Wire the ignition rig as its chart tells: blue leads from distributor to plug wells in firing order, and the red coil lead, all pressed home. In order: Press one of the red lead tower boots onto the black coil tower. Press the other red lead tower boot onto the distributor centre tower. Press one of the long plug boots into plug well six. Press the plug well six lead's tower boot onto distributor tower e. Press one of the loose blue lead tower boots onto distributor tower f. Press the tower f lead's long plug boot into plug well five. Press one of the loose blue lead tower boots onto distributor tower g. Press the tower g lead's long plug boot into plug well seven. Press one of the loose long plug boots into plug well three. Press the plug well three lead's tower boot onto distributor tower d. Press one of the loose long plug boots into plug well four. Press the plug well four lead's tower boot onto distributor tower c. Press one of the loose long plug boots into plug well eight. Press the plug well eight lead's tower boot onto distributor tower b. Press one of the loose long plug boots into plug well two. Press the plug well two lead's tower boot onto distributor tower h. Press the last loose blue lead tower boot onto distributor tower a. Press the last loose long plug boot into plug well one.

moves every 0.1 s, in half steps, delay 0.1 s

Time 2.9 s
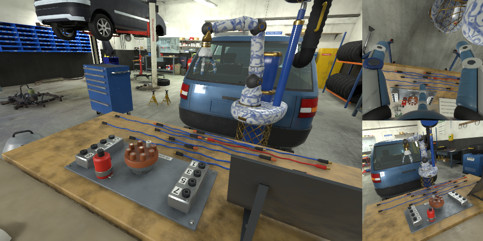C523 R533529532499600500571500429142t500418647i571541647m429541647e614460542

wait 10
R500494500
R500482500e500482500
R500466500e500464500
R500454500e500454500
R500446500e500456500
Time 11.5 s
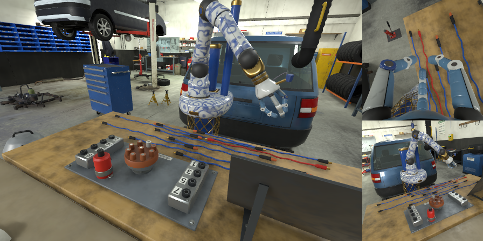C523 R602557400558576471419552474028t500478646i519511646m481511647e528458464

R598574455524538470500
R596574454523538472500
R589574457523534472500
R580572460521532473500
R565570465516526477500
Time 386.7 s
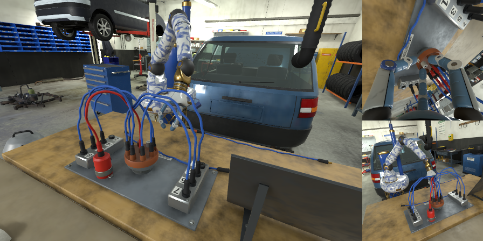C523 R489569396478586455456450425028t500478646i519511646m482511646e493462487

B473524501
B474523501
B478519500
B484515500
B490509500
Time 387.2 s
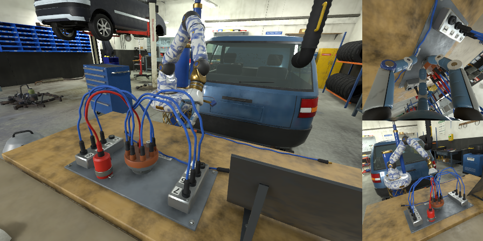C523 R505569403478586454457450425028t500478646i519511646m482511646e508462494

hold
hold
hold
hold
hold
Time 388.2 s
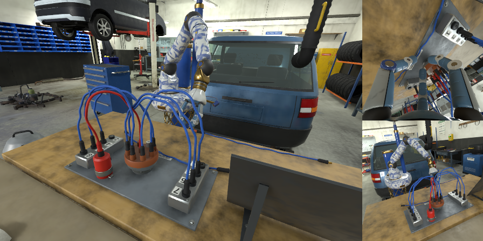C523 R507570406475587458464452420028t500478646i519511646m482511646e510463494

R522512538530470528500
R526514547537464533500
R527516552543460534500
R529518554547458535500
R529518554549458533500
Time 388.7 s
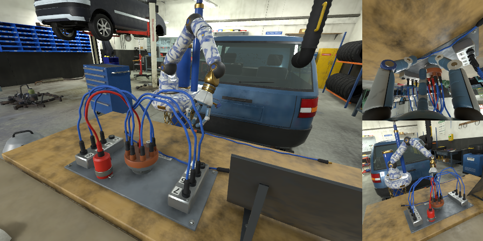C523 R513574419461589478506478403028t500478646i519511646m482511646e513466492

R529518554552460530500
R529518554554460526500
R529520554555460524500
R529520554555462520500
R529520554558462519500
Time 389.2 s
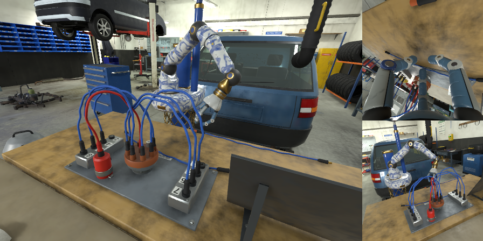C523 R521579434444583502541530414028t500478646i519511646m482511646e518476486

R529520554560464517500
R529522554560466515500
R527524552557470512500
R524528547553472510500
R520534538546478506500
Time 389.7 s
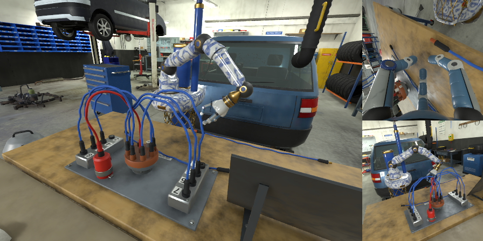C523 R528584449431569523557571458028t500478646i519511646m482511646e525492480

R513540529534486504500
R507540518522492502500
R504536509512496500500
R501528504
R500518502
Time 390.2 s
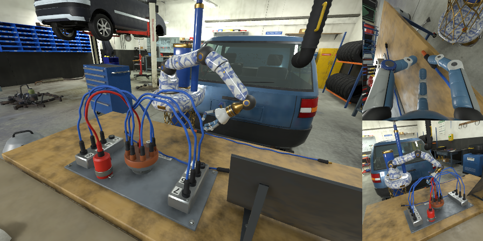C523 R530594453428563530558578476028t500478646i519511646m482511646e528504478

R500510500
hold
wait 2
R498500500
R496502499
R494504499500502500500
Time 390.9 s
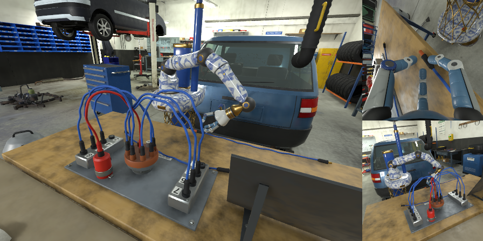C523 R530595453428563530558578476028t500478646i519511646m482511646e528505477

R492506499500504498500
R492508499498504498500
R492508499498504498500
R492508499
R492508499500504498500
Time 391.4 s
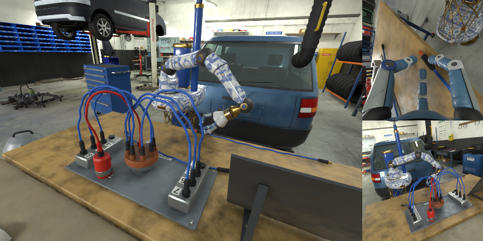C523 R528597453430564531559577474028t500478646i519511646m482511646e526505476

R494508499
R496508499
R498510502
R500512502
R500512500
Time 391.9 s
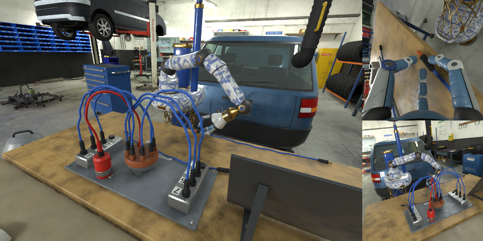C523 R527600453431565533559576473028t500478646i519511646m482511646e526506475

R498510500
R498510500
R498510502
R500498500
Ri500503501m499502501
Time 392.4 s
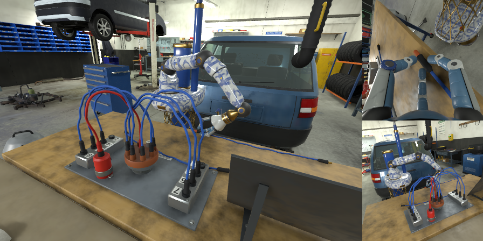C523 R527602453431565532559576473026t500478646i519509646m482509646e526507475

hold
R500500502i500501500
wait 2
R502508500t500501500i499500500m502499500
R502514502t500507500i494497500m506497500
Rt500509500i493497501m508497500
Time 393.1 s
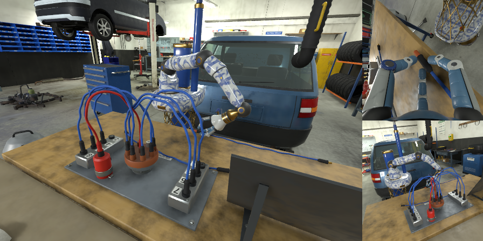C523 R527602453431565532559576473025t500479646i518508645m481508646e526508475

R498508502t500503499i496501500m505500499
R498506502t500506496i491498495m511498495
Rt500510494i485495491m516495491
Rt500511495
Rt500509496
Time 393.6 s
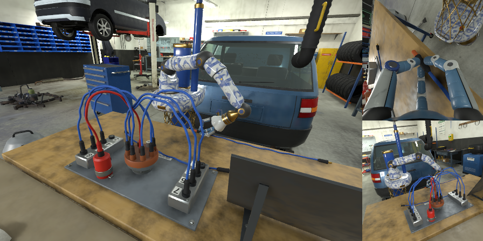C523 R527603453431565532559576473011t500487644i512503644m487503644e526509475

hold
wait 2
R500488500
R500472500
R500462500m513494492
R500464500
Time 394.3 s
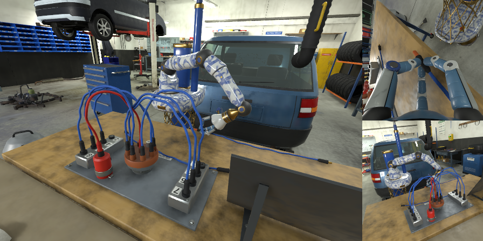C523 R527599453431565532559576473009t500488644i512504644m488504644e526505476

R500478500
hold
Rm513494493
hold
R498498502
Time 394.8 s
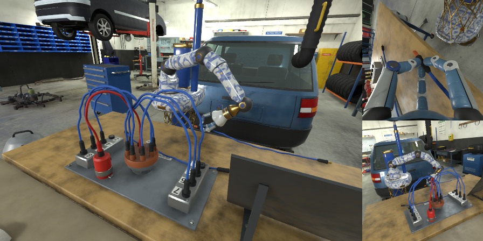C523 R528596453431565532559576473009t500488644i512504644m488504644e525503476

R494494499498500500500i488494493
R491490496494502499500
R477484494488504498500
R461480489482506497500
R442474481475508493500
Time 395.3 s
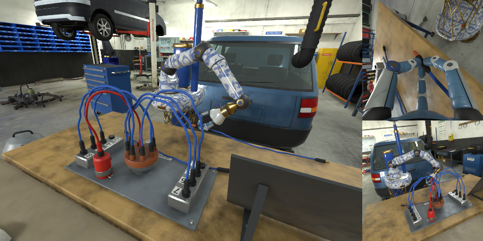C523 R523593452433568529559573465009t500488644i512504644m488504644e523495477

R429470479469512490500
R417468475464514487500m513493492
R410470472460516487500
R408470471458516486500
R408470471460518485500
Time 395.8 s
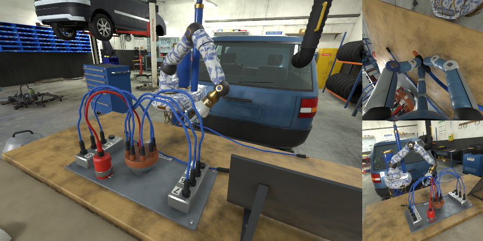C523 R501586445443581511559550436009t500488644i512504644m488504644e509472483

R406470471460518483500
R406470471462518483500
R407470473463520481500t500506497
R407470473463520481500i487495493
R405472473463520479500
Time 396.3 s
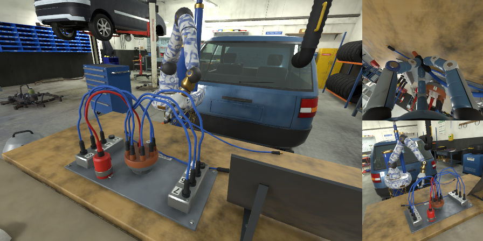C523 R476578437457590490550514415009t500488644i512503644m488504644e494457492

R405472473465520478500m512493493
R408472471466520476500
R408472471466520476500
R405474473468520474500
R407474473468520472500
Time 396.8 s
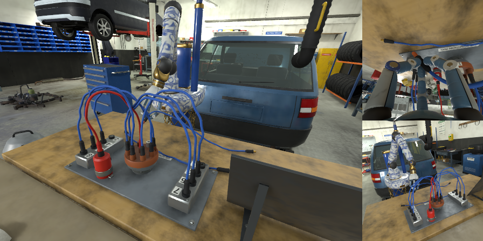C523 R452571429474591468532477408009t500487644i513503644m488504644e478450499

R413476474470518472500
R419476475474516475500i486495492
R423480476476516475500m511493493
R427484477478514474500
R431488475478512474500
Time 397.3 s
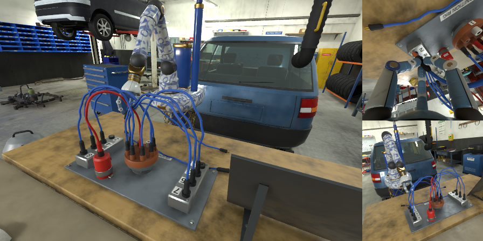C523 R430565422487586450508451413009t500487644i513503644m488504644e452450505

R440496473480512476500
R454510473485508481500
R470526474490504488500
R482534476493502493500
R493534482
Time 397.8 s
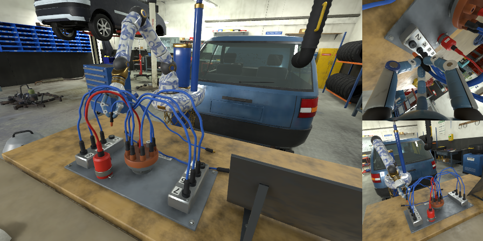C523 R419569415495580441495440420009t500487644i513503644m488503644e432458507

R498528487
R501520492i485496492m510493494
R501512494
Rm511493493
R500500500m512494493
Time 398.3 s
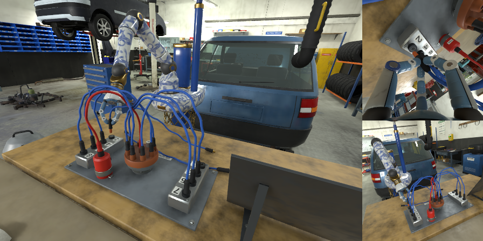C523 R418574413495580440495440420011t500487644i513503644m487502644e430461503

Rm513494493
hold
R500500500500500498500
R500504498503500492500m513495493
R501508496506500489500
R499508496506500489500m514495493
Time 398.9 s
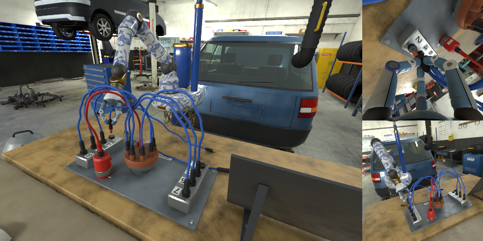C523 R418574413497581442493442419011t500487644i513503644m486503644e427463503

R499506496506500491500
hold
Ri484497491
hold
hold
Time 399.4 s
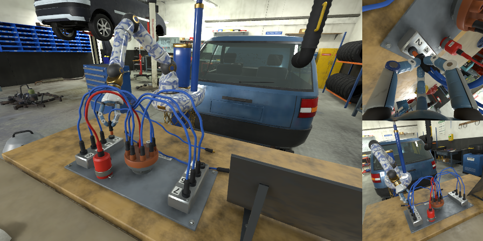C523 R418576412502583444490445417011t500487644i513503644m486503644e424465504

Rt501507497
Rt501507497
R498504500i483497491
R496508497t501506497
R495508495t501506497
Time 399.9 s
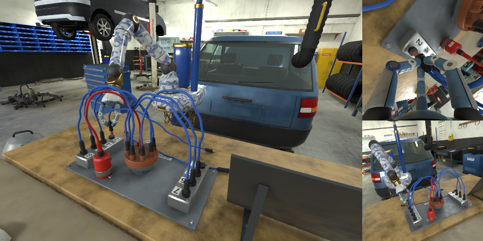C523 R418576412502583444490445417011t500487645i513503644m486503644e424466503

R497508495t501506497
R498508500498500500500t501506497
R500510502t501506497m515495493
R502510502t501506497
R502512500498502500500t501506497m515495492
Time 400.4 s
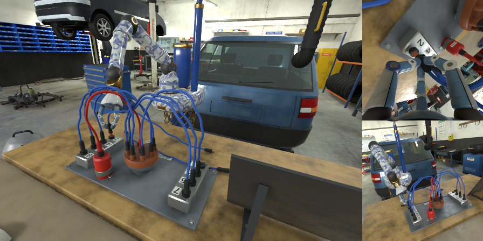C523 R418579412502583444490444418011t500488644i513504644m486503645e423467502

R502514500t501506497
R502516502500500500500t501505497
R500516500t501504498i482495490
R500512500t501504498
R500510500500500500500t501504498i483496491
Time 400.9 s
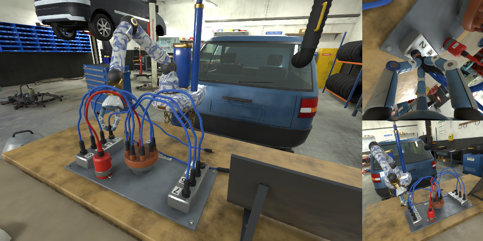C523 R418581412501582443490443418010t500489644i513504644m487504644e423468501

Rt501504498m515494492
Rt501504498
R500506500t501504498i482496490
Rt501504498
Rt501504498
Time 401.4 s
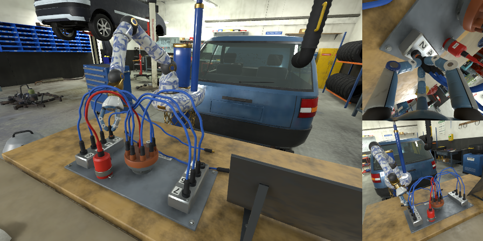C523 R418581412501582442490443419010t500489644i513504644m487504644e423468501

Rt501503499i482496491
Rt501503499
Rt501503498m515495492
Rt500502499i489497495m510497496
R500502500t500501500i498499499m502499499
R500498500t500499500i500501500m499500500
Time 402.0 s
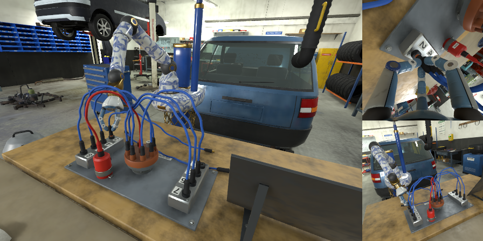C523 R418581412501582442490443419011t500488644i514505645m487505644e423468501

R500496498i499500500m500499500
R499492496m501500500
R499488494t500501500
R499488496i498500499
R498492498t500503499
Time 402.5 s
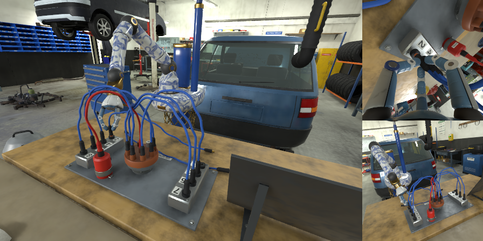C523 R418580412501582443490443418015t500485645i516504645m485505645e423468502

R498496498t500504498i497500499m502500499
Rt500505498
Rt500506497i496501498m502500499
Rm502500499
Rt500507497i496501498m503500499
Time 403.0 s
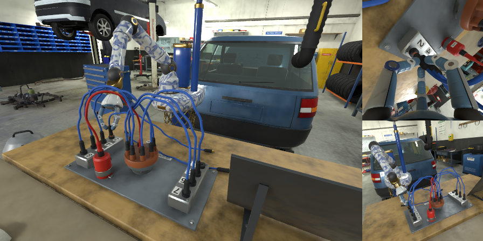C523 R418579411501582443490443418015t500485645i515504645m486505645e423468502

Rt500505498i491500497m508499497
Rt500514493i480493489m519492489
Rt500522487i470486479m529486479
Rt500523486i470486478m529486478
Rm528487479
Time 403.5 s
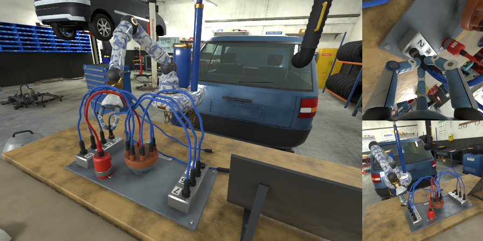C523 R418580412501582443490444418010t500488644i514503644m488503644e423468502

Ri471488479
Rt500521487
hold
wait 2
R500504500493500503500
R500510502487500504500
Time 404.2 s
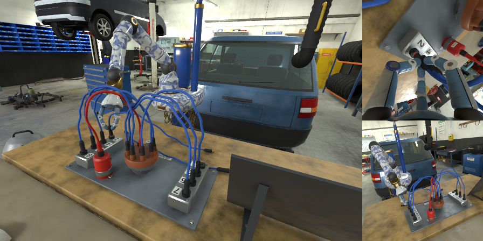C523 R418580412501581442490442419010t500488644i514504644m488504644e423467502

R500516502487500502500
R500522502492500501500
R500526498t500518489i471486478m528485478
R500528498
hold
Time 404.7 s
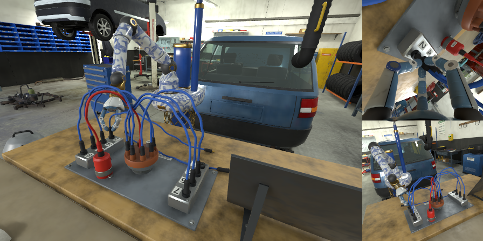C523 R418582412500577437491437423009t500490643i514506644m488506644e421469501

hold
R499516496
hold
Rt500513492i477488485m522488485
R499514496t500505498i491496496m508495496
R500512498t500499500i500500501m500500501
R500508498t500498500i501500500m499500500
